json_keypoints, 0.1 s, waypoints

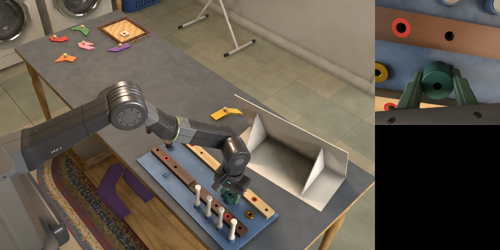R -296 -629 31, 0 0 -100, 97 25 0, 39. Camera -813 -10 1128, 56 -46 -69, -64 -77 0
{"arm": {"points": [-296.4, -629.0, 150.5, -324.8, -636.9, 30.5, -267.9, -621.9, 30.5]}}

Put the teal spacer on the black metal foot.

{"arm": {"points": [-285.3, -629.2, 195.3, -308.9, -636.3, 75.4, -261.6, -623.4, 75.3]}}
